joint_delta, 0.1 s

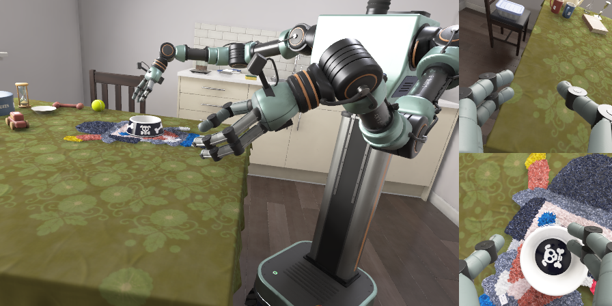R joints 8 73 61 90 -60 70, 510 -713 166, 55 2 -84, -17 -98 -13, 76, tips 0 -47 145, 12 46 146, -12 47 146. L joints 48 3 72 40 -73 65, 768 128 279, 64 -57 -52, -56 -80 20, 52, tips 0 35 145, 12 -34 146, -12 -34 146. Torso joints 668. Camera 1040 491 417, -63 -70 -34, -77 64 10

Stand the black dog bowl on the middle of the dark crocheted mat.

R506497506495496506501t500499500i500500500m500500500 L500500500500500500501t500500500i500500500m500500500
